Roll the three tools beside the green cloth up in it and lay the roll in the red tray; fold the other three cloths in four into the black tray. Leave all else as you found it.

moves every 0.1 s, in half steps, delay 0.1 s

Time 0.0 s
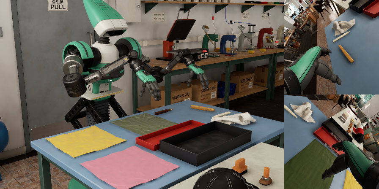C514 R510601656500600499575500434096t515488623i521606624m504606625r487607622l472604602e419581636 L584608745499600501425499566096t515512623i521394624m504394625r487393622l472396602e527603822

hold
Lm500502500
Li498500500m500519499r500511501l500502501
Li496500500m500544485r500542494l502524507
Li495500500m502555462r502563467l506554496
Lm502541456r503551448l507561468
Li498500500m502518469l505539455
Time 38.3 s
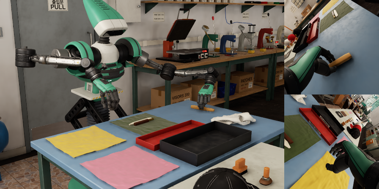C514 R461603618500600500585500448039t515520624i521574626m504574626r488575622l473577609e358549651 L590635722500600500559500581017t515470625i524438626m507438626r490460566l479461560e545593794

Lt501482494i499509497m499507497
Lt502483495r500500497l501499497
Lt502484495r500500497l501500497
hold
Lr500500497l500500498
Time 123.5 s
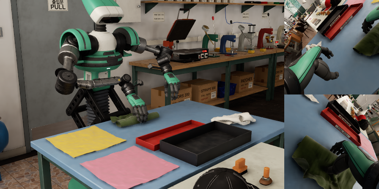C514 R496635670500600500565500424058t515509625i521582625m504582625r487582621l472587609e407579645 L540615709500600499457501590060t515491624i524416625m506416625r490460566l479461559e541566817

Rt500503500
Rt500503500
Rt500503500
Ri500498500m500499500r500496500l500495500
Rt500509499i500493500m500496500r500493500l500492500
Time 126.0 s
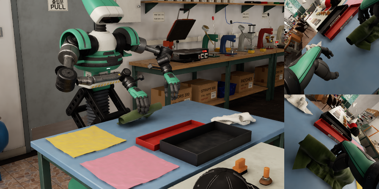C514 R502623662512598487564482425017t516531623i521563625m504563624r488561622l472561609e408575643 L540615709500600499457501590060t515491624i524416625m506416625r490460566l479461559e541566817

R530482458484500488500r500497499l500499500
R529486461485500487500t500514496i500490497m500496499r500497499l501498500e505492496
R529490461486500489500m501495498r500496499e505492496
R529492461486500489500l500498500e504494498
R529492461486500489500i499490497e504498500
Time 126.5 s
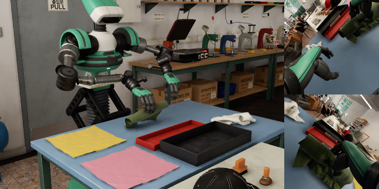C514 R511619651522594474561466429016t516530623i521562625m504562625r487559622l473559609e409574642 L541615709500600499457501590060t515491624i524416625m506416625r490460566l479461559e541566817

R529492461488500488500t500515496e506500499
R526496465489500490500e506502499
R522496471490500491500
R516496478492500492500i500490497
R511498484496500495500
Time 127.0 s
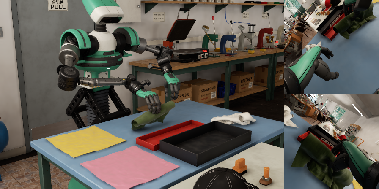C514 R517618642530589465558454432016t516530624i521561625m504561625r487558622l472558609e410574642 L541615709500600499457501590060t515491624i524416625m506416625r490460566l479461559e541566817

R506498493
Rt500516495
R500498500r500497500
hold
hold
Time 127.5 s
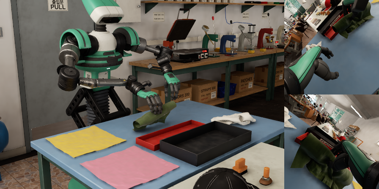C514 R518618641531588465558453433016t516530624i521561625m504561625r487558623l472558609e411574642 L540615709500600499457501590060t515491624i524416625m506416625r490460566l479461559e541566817

hold
R501496497
R503494497
R506490493
R508488492
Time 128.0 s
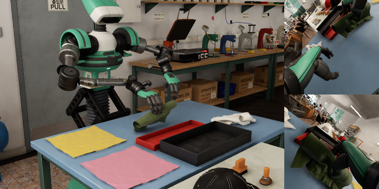C514 R519617640530589465558453433016t517530624i521561625m504561625r487557623l472558609e411574642 L540615709500600499457501590060t515491624i524416625m506416625r490460566l479461559e541566817

R509486490
R510484487497498499500
R512484484
R513482481
R516482482
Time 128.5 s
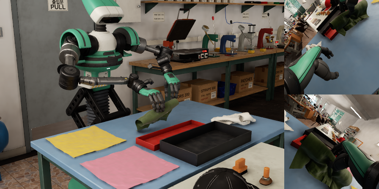C514 R522614637531588464558453434016t517530624i521561625m504561625r487557623l472558609e412573642 L540615709500600499457501590060t515491624i524416625m506416625r490460566l479461559e541566817

R517482479
R518486477
R519488474e512486497
R522492471
R524494470500498500500
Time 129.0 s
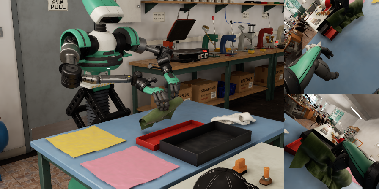C514 R527610630531588464558453434015t517530624i521561625m504561625r487557623l472558609e415570641 L541615709500600499457501590060t515491624i524416625m506416625r490460566l479461559e541565817

R526498469
R527496466
R527496466
R525496467
R527496466
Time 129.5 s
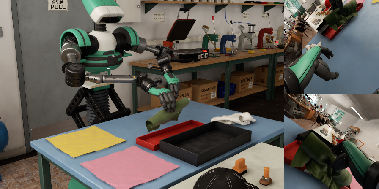C514 R534610622531588465559453434015t517530624i521561625m504561625r487557623l472558609e420570642 L540615709500600499457501590060t515491624i524416625m506416625r490460566l479461559e541565817

R528496468
R527498466e525490502
R527498466
R527498466
R525496472
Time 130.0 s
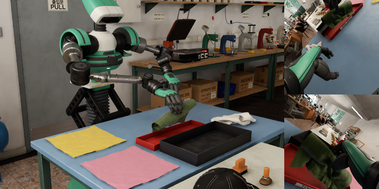C514 R541610613531588465559453434015t517530624i521561625m504561625r487557623l472558609e427568643 L540615709500600499457501590060t515491624i524416625m506416625r490460566l479461559e541566817

R515498480
hold
hold
hold
hold
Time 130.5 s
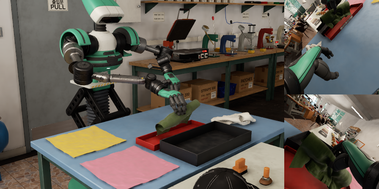C514 R543610610531588465559453434015t517530624i521561625m504561625r487557623l472558609e429568644 L540615709500600499457501590060t515491624i524416625m506416625r490460566l479461559e541566817

hold
hold
hold
R511500486
R525502472
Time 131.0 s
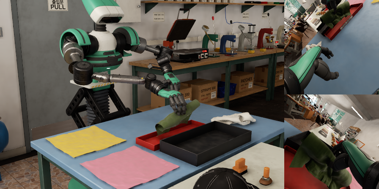C514 R544610609531588464559453434015t517530624i521561625m504561625r487557623l472558609e429568644 L540615709500600499457501590060t515491624i524416625m506416625r490460566l479461559e541566817

R532504464
R532508464
R526512469
R519516479
R510526489
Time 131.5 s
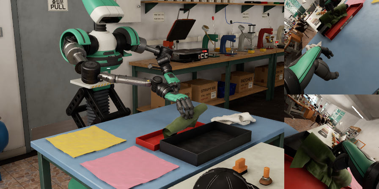C514 R551613601531588465559453434015t517530624i521561625m504561625r487557623l472558609e438568649 L541615709500600499457501590060t515491624i524416625m506416625r490460566l479461559e541566817

R503536497
R492532508e499508503
R484518518m500495499
R475510528
R469514533r501496498l500499500
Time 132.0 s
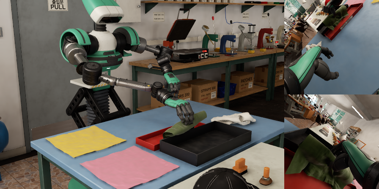C514 R549619604531588464559452435015t516530624i521561625m504562625r487559623l472558609e437570649 L541615709500600499457501590060t515491624i524416625m506416625r490460566l479461559e541565817

R470520535506500504500t501514496m500495498
R474522529507500506500t500511497i499493498m500497499
R480518524510500507500t500513497i499492498m500497499
R485518520510500509500t500514496m500496499
R489514516510500509500t500515495i500491497
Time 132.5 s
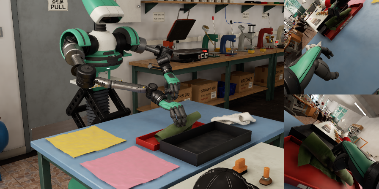C514 R543625611527591470561459432014t517531624i520560625m504560625r488556622l472557609e431572647 L540615709500600499457501590060t515491624i524416625m506416625r490460566l479461559e541565817

R490512513509500509500t500517495i500490497m500495498l501499500
R491510509509500509500
R493508505508500508500
R495508504510500507500
R498506505510500507500
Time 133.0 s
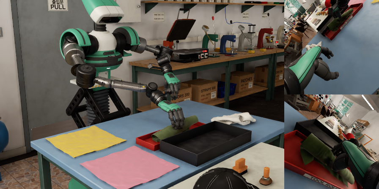C514 R540628613520595477563469429014t517531624i521560625m504560625r488556622l473556609e431572647 L540615709500600499457501590060t515491624i524416625m506416625r490460566l479461559e541565817

R499506503507500506500
R498504501506500504500i500490497
R498504501504500505500
R498504501503500503500
hold
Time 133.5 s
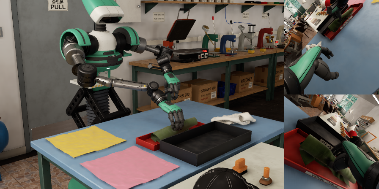C514 R540629614516597481564475428014t517531624i522560626m504560625r488557622l473556609e433571647 L540615709500600499457501590060t515491624i524416625m506416625r490460566l479461559e541565817

hold
R500500500
hold
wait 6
R500500500503502501500
R499502503506502504500
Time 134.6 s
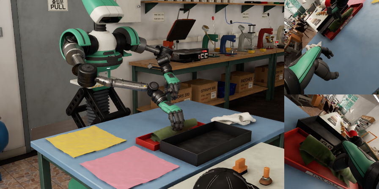C514 R540629614516597482564476427014t517531624i522560626m504560625r488557622l473556609e433571647 L540615709500600499457501590060t515491624i524416625m506416625r490460566l479461559e541565817

R497502503509500505500
R497504503510500507500e507490497
R499506503510500507500
R499506503508500508500
R497508503510500507500
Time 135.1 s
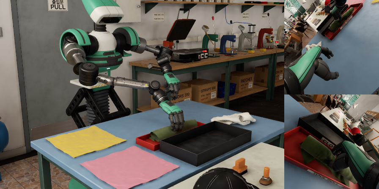C514 R540630615510599488565484426014t517531624i522560626m504559625r488557622l473556609e435569647 L540615709500600499457501590060t515491624i524416625m506416625r490460566l479461559e541566817

R500500500498500496500 L500500500
Rr500498499
hold
R501500497500500500500l500499500
L500500500
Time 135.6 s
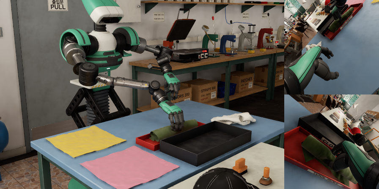C514 R540630615511599488565483426014t517531624i522560626m504559625r487556621l473556609e435570647 L540615709500600499457501590060t515491624i524416625m506416625r490460566l479461559e541566817

R500500500
hold
Rt500516495i499491497r500499500l500501500
Rt499509498i499496498m500499500r500503500l499505500
Rt499502500i499502500m500503501r500504500l500507500
Rt499499501i500503500m500505501r500507500l500507500
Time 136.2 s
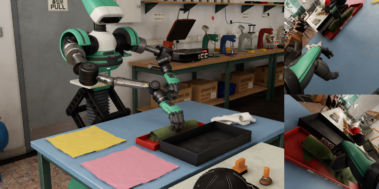C514 R540630615511599488565483426014t516531624i521561625m504560625r487558622l472558609e435570647 L540615709500600499457501590060t515491624i524416625m506416625r490460566l479461559e541566817

Rt499499500i500503500m500504500r500506500l500507500
Rt499499500r500504500
hold
hold
Rt499498500i500502500m500502500r500502500l500503500
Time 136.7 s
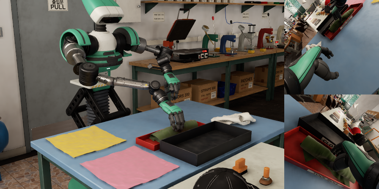C514 R540630615511599488565483426020t515529625i521564626m504564625r487565622l472566609e435570647 L540615709500600499457501590060t515491624i524416625m506416625r490460566l479461559e541566817

Rt499497500
Rt500498500
hold
Rt501498500i500502500m500503500r500503500l500503500
hold
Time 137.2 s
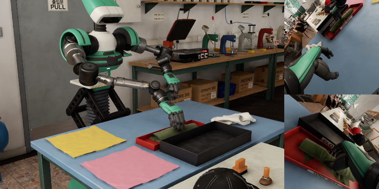C514 R540630615511599488565483426024t515527625i521567626m504566625r487567622l472569609e435570647 L540615709500600499457501590060t515491624i524416625m506416625r490460566l479461559e541566817

Rt500498500
hold
Rt500497500i500503500m500503500r500503500l500502500
hold
R499500503t500496500i500504500m500504500r500504500l501504500
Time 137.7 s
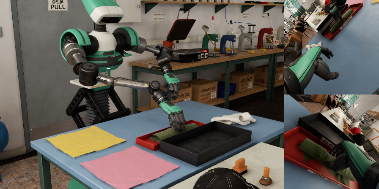C514 R540630615511599488565483426031t515524625i521570626m504570625r487571622l472573609e435570647 L540615709500600499457501590060t515491624i524416625m506416625r490460566l479461559e541566817

Rt500496500i500504500m500503500r500503500l501504500
R497500503t500496500i500504500m500503500r500504500l500504500
R496498502t500495500i500504500m500504500r500504500l500504500
R496496502i500503500
Rt500495500i500505500m500505500r500505500l500505500
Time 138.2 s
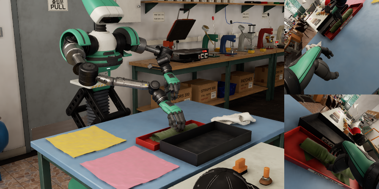C514 R539630615511599488565483426043t515518625i521576626m504576625r487577622l472578609e434570647 L540615709500600499457501590060t515491624i524416625m506416625r490460566l479461559e541566817

R499496503i500503500r500503500l500503500
R499494503t500494500i500506500m500506500r500506500l500504500
R499490503t500497500i500503500m500503500r500503500l500503500
R498486501t500495500i500505500m500505500r500505500l500506500
R500480500l500504500
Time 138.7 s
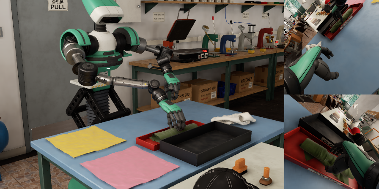C514 R539628616511599488565483426055t515512625i521582626m504582625r487583622l472585609e433569646 L540615709500600499457501590060t515491624i524416625m506416625r490460566l479461559e541566817

R500472500t500496500i500504500m500503500r500504500l500503500
R500462500r500502500
R500456500
R500462500
hold
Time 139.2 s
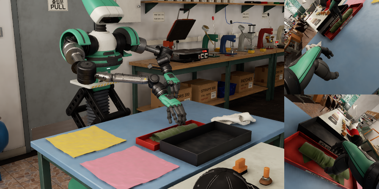C514 R539620616512599488565483426063t515507625i521587626m504586625r487587622l472589609e432566645 L540615709500600499457501590060t515491624i524416625m506416625r490460566l479461559e541566817

R500494500
hold
hold
R493482499502500504500
R484464498506500508500
R467450495510498509500e478468479
